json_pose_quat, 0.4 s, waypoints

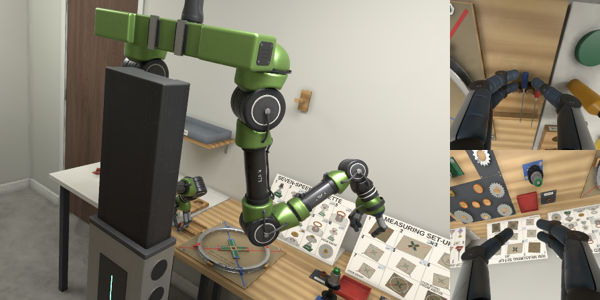R 455 -516 354, 37 -4 -93, 10 99 0, 38, tips 0 -28 145, 12 27 147, -12 27 147. L 393 244 33, 0 0 -100, 0 100 0, 20, tips 0 19 146, 12 -18 146, -12 -18 147. Base. Camera -752 -694 914, 79 52 -31, 59 -80 16
{"right": {"position": [0.455, -0.516, 0.354], "rotation": [0.190, 0.051, 0.980, -0.009], "gripper": 0.038, "thumb": [0.000, -0.028, 0.145], "index": [0.012, 0.027, 0.147], "middle": [-0.012, 0.027, 0.147]}, "left": {"position": [0.393, 0.244, 0.033], "rotation": [0.002, 0.001, 1.000, -0.001], "gripper": 0.020, "thumb": [0.000, 0.019, 0.146], "index": [0.012, -0.018, 0.146], "middle": [-0.012, -0.018, 0.147]}, "base": [0.000, 0.000, 0.000]}

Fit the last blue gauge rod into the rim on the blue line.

{"right": {"position": [0.455, -0.516, 0.355], "rotation": [0.189, 0.052, 0.980, -0.009], "gripper": 0.039, "index": [0.012, 0.028, 0.147]}, "left": {"position": [0.394, 0.244, 0.022], "thumb": [0.000, 0.020, 0.146], "index": [0.012, -0.017, 0.146], "middle": [-0.012, -0.017, 0.146]}, "base": [0.000, 0.000, -0.001]}
